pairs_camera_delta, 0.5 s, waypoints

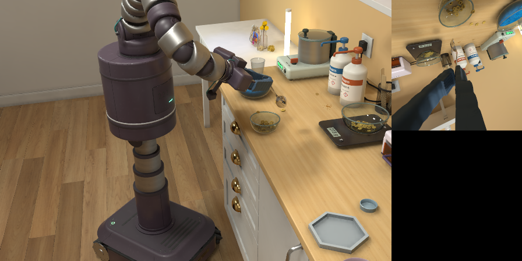R 225 -152 1489, 75 12 65, -49 -56 67, 3. Camera 831, -5 -87 -50

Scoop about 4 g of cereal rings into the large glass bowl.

position x=-46 y=+22 z=+9 rotation rx=-27.0 ry=-15.6 rz=-27.7 grip=-3
